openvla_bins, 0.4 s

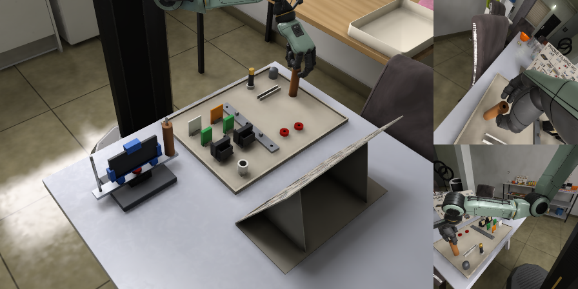R 271 -260 1507, -3 68 73, 59 60 -54, 39, tips 19 27 148, 31 85 150, 8 85 150, -13 48 80. Base. Camera 1778, 1 -70 -71

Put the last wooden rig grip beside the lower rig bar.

128 133 133 128 128 128 88 128 128 128 128 128 128 128 128 128 128 128 128 128 128 128
